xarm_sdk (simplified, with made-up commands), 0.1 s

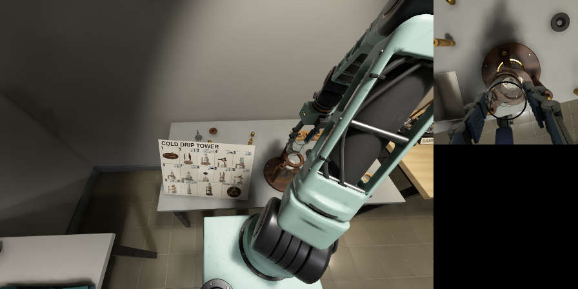R 407 -233 1007, 1 0 -100, 0 -100 0, 56. Base. Camera -8 132 1575, 58 -2 -82, -4 -100 0
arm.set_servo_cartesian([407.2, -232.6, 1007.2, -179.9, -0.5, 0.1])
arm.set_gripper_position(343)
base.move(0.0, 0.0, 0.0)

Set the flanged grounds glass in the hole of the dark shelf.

arm.set_servo_cartesian([384.9, -242.8, 995.2, -180.1, -0.2, 0.0])
arm.set_gripper_position(291)
base.move(0.0, 0.1, 0.0)
